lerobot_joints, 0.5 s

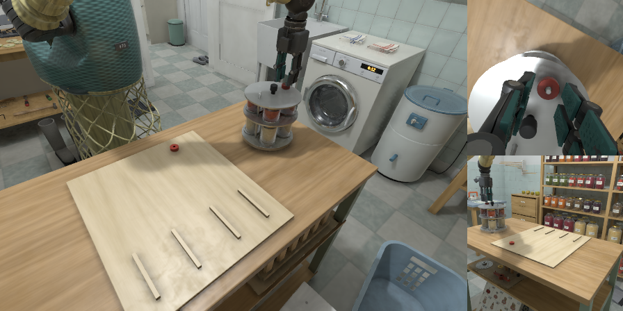R joints 121 -2 48 65 139 71 144, 865 149 223, 0 0 -100, 99 -12 0, 37. Torso joints 632. Base. Camera 1171 -623 565, -41 64 -65, 82 57 3
{"j1.pos": 120.8, "j2.pos": -2.3, "j3.pos": 47.9, "j4.pos": 65.2, "j5.pos": 138.8, "j6.pos": 70.9, "j7.pos": 143.5, "grip.pos": 33, "t1.pos": 631.6, "forward.pos": 0.0, "left.pos": 0.0, "turn_left.pos": 0.0}

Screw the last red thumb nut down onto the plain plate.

{"j1.pos": 125.3, "j2.pos": 7.0, "j3.pos": 50.7, "j4.pos": 78.4, "j5.pos": 134.2, "j6.pos": 70.3, "j7.pos": 127.7, "grip.pos": 36, "t1.pos": 631.6, "forward.pos": 0.1, "left.pos": 0.1, "turn_left.pos": 0.0}
